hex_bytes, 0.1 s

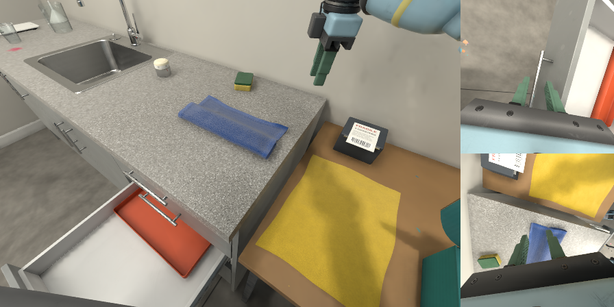R 198 204 432, -1 100 0, -12 0 -99, 36. L -564 727 -50, -6 91 42, 55 -32 77, 32. Base. Head 7 47. Camera 831, 0 73 68, 100 0 0

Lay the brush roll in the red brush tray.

800800800800800800ACA7FD87178780D80D7E6B64800800800800800
